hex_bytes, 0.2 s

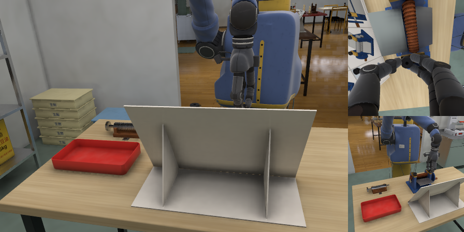R 190 321 851, 0 100 0, 46 0 89, 19, tips 0 -21 176, 15 19 177, -15 21 177. Camera 492, -3 38 93, 100 7 0

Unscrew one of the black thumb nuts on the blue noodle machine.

7F67FC7FF7EE7F52B5F87800800800800800800800800800
